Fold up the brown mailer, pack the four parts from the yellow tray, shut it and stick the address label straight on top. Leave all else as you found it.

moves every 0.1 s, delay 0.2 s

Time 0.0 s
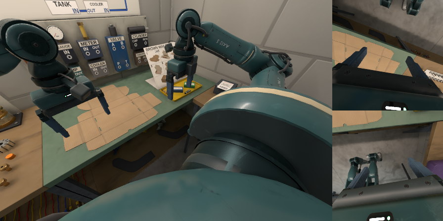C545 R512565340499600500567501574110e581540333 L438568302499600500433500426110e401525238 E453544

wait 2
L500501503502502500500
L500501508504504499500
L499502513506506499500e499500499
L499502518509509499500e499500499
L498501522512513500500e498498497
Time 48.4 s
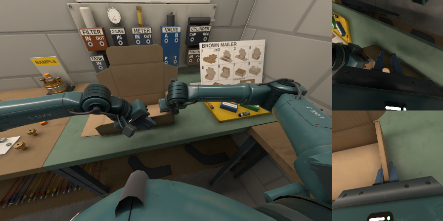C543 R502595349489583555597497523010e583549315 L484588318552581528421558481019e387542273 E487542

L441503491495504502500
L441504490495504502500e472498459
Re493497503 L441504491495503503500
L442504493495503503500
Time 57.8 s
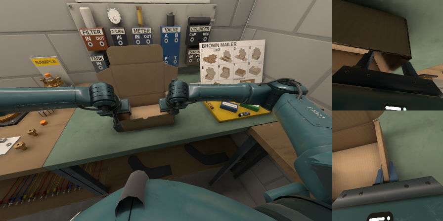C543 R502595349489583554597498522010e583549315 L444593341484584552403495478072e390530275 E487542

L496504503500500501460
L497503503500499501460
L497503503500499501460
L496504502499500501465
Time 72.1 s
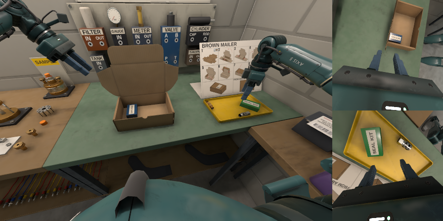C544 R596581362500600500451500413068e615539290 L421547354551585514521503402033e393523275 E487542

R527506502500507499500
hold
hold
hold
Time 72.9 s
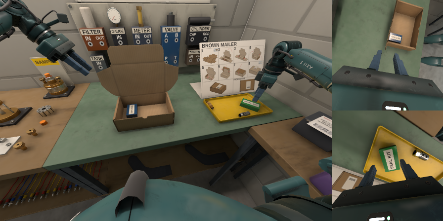C543 R612586364500600500439500421067e616541289 L421547354551585514521503402033e393523275 E487542

R500517500
R500506500
R500500500
hold
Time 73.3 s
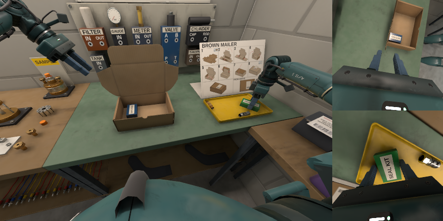C544 R612598363500600500438500421065e617544288 L421547354551585514521503402033e393523275 E487542

hold
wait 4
R501500500500500500497
hold
R500500500500500500497
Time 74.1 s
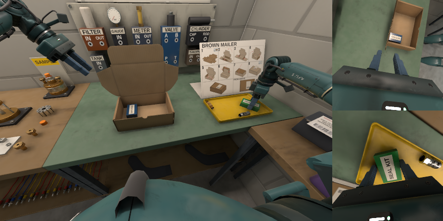C544 R612598363500600500438500421064e617544288 L421547354551585514521503402033e393523275 E487542

hold
R500500500500500500497
hold
R500500500500500500497
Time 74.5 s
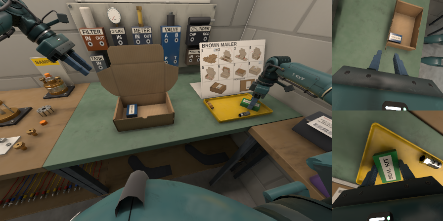C544 R612598363500600500438500421056e617544288 L421547354551585514521503402033e393523275 E487542

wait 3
R499492500
R499479500
R493467499500491500500
R484462498500476500500
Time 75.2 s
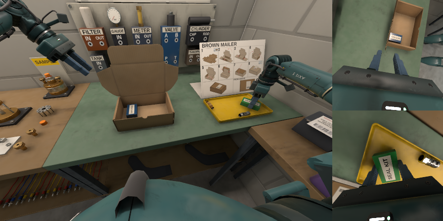C544 R612595363500600500438500421054e617543288 L421547354551585514521503402033e393523275 E487542

R471464497500464500500
R459469496500459501500
R448478494499458500500
R440487494499460500500e491493510
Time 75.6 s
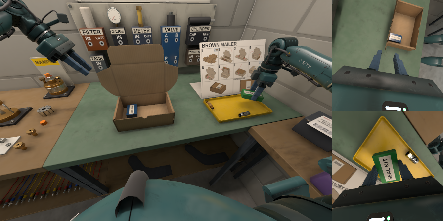C544 R603580362500600501472501404054e617540288 L421547354551585514521503402033e393523275 E487542

R436494493500463500500
R433496492500464501500
R434497492499464501500
R434497493499464500500
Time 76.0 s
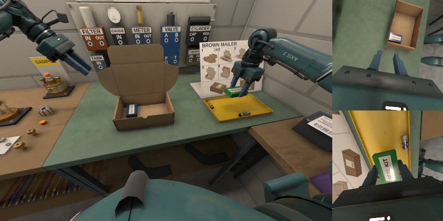C544 R577575359501600501530501405054e613537293 L421547354551585514521503402033e393523275 E487542

R434497493500464500500
R434497492500465501500
R434497493499464501500
R435497494500463500500
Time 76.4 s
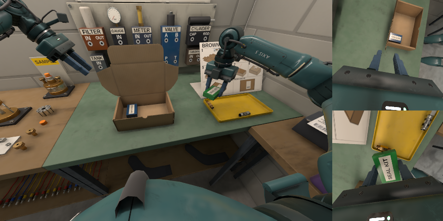C544 R549573355500600501575500434054e603537303 L421547354551585514521503402033e393523275 E487542

R436498496500466500500
R438498499500472500500
R440499502500477500500e452492517
R442500505500480501500e450492514
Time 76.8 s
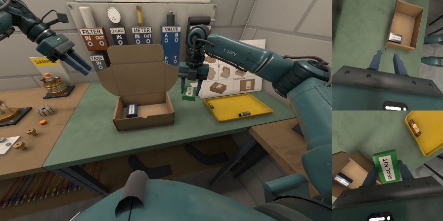C543 R521572352500600500598500480054e586536313 L421547354551585514521503402033e393523275 E487542

R444503506500481501500e449498511
R447508507500482500500e451501506
R459518506501487500500
R478532504501494500500
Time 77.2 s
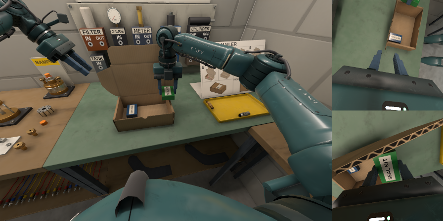C544 R497574354500600500599500510054e565534320 L421548354551585514521503402033e393523275 E487542

R495542502
R501544501
R501538500
R500527500
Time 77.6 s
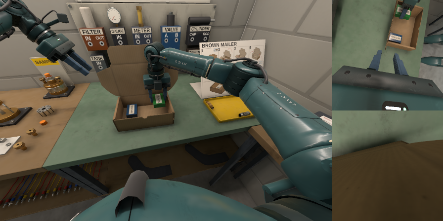C544 R488587355500600500598500519054e554539321 L420547354551585514521503402033e393523275 E487542

R500516500
R500506500
hold
hold
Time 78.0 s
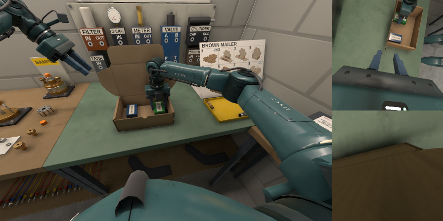C544 R488598355500600500598500518054e555545320 L421547354551585514521503402033e393523275 E487542

R500499500500500500509
hold
R500497500
R500493500
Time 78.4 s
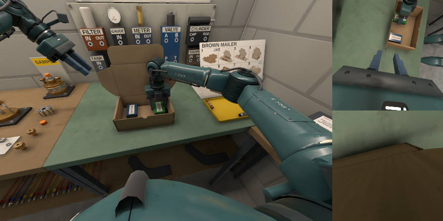C544 R488597355500600500598500518063e555545321 L421547354551585514521503402033e393523275 E487542

R500475500
R501457500
R503448500
R510452501
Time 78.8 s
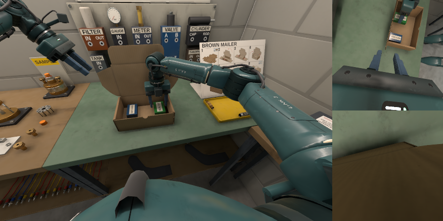C544 R488590355500600500598500518063e555543321 L421547354551585514521503402033e393523275 E487542

R530467504500499500500
R551484506499497500500
R563496507499497500500
R565501507500497500500
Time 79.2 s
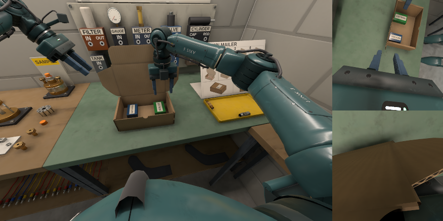C543 R497573356500600501598500520063e559534320 L421547354551585514521503402033e393523275 E487542

R565504507500497500500
R564505507
R562508507499498500500
R559510506499498499500
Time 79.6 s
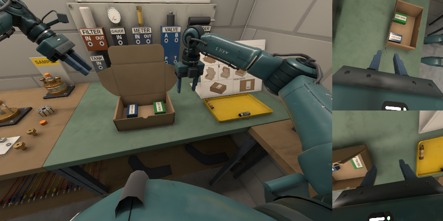C544 R525574360499600501597500524063e581535315 L421547354551585514521503402033e393523275 E487542

R552513506500498499500
R545515505
R540517504500499500500
R537517504
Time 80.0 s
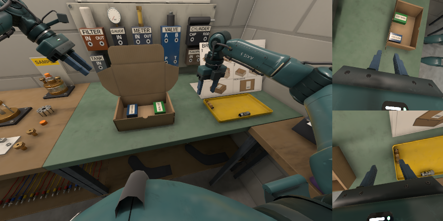C544 R548578363500600500596500527063e596538308 L421547354551585514521503402033e393523275 E487542

R523511503
hold
hold
hold
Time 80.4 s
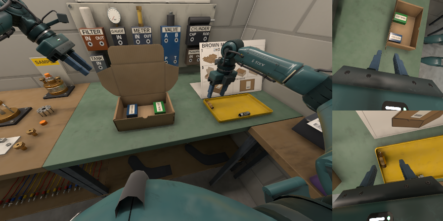C544 R561584364499600500596500527063e603541303 L420547354551585514521503402033e393523275 E487542

hold
hold
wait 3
R498502499500518500506
R497503498500536500500
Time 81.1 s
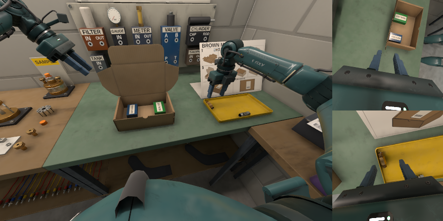C544 R560584364500600500596500527063e603541303 L421547354551585514521503402033e393523275 E487542

R497504498500543500500
R497505499500543500500
R497505498500543500500
R497505498500543500500e500499501
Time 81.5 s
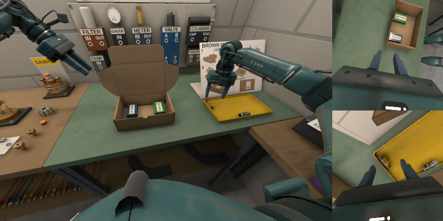C544 R559585363500600500598500478069e603541303 L421547354551585514521503402033e393523275 E487542

R497504498501543499500
R497504498501543500500
R497505498500544500500
R498504499500541500500
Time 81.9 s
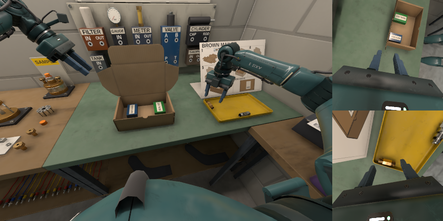C544 R558587363501600500566500425069e603542303 L421547354551585514521503402033e393523275 E487542

R498502499500526500500
hold
hold
hold
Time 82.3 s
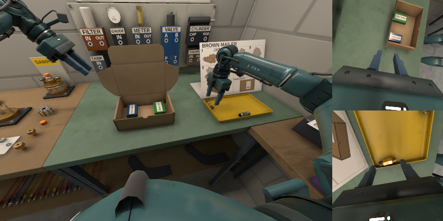C544 R557588362500600500524500403069e603543303 L421547354551585514521503402033e393523275 E487542

R501509499
R501517499
R501518499
R500514500
R500513499
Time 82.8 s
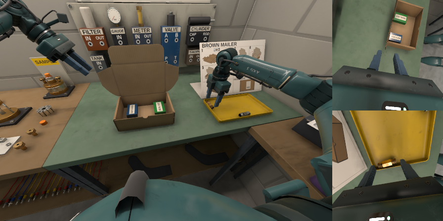C543 R557592362500600500524500403069e603544303 L421547354551585514521503402033e393523275 E487542

R500512500
R500507500
hold
hold
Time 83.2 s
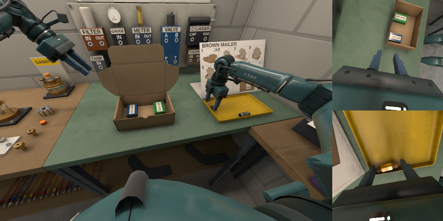C544 R557598362500600500524500403069e604546302 L421547354551585514521503402033e393523275 E487542

R500500500
R500500500500500500492
hold
R500500500500500500492
R500500500500500500492
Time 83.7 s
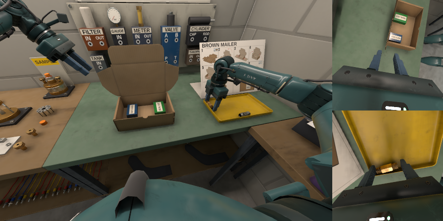C544 R557598362500600500524500403065e604546302 L421547354551585514521503402033e393523275 E487542

hold
R500500500500500500492
R500498500
R500487500
R498472500
